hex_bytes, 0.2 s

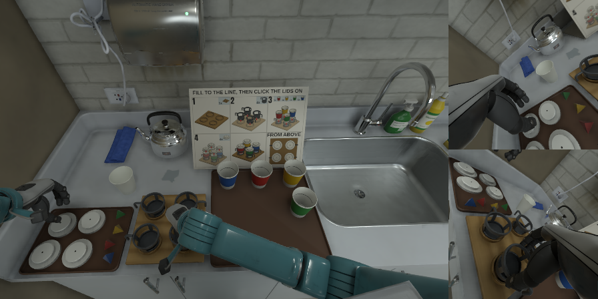R -117 597 247, 0 100 0, -57 0 82, 66, tips 14 6 125, 24 87 126, 6 86 125. L -420 513 269, 0 100 0, 21 0 -98, 32, tips 15 -23 124, 23 -70 125, 6 -70 125. Base. Head -12 47. Camera 676, 0 73 68, 100 0 0

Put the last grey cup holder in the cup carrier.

8007FF85B8008008007708147FF800800800800800800800800800800800800800AAC800800800800800800800800800800800800800800
